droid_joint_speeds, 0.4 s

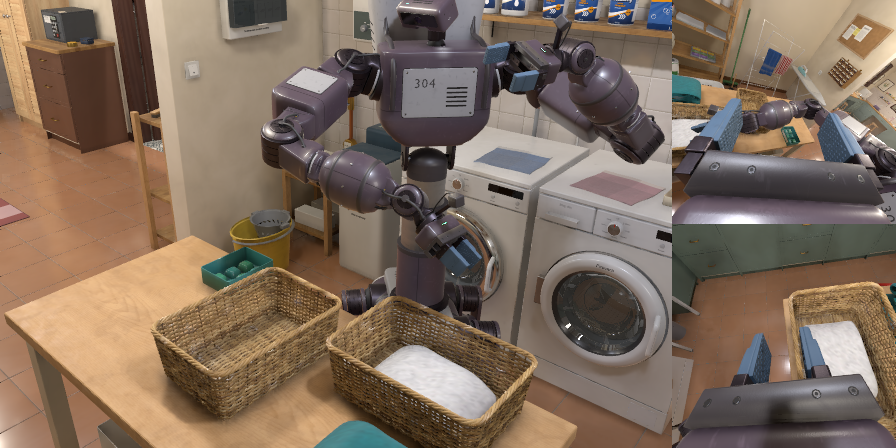R joints 65 44 -73 89 44 -26 -147, 703 -46 1116, 63 58 -52, 71 -70 8, 38. L joints 55 45 -20 119 -93 45 22, 523 46 1468, 31 -95 -7, -88 -31 35, 94. Torso joints 367. Camera 1785 -358 1738, -90 4 -44, 5 100 -1

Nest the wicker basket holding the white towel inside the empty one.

[0.09, 0.00, -0.12, -0.04, 0.27, -0.20, -0.21, 0.60, 0.00, 0.00, 0.00, 0.00, 0.00, 0.00, 0.00, 0.00, 0.002]
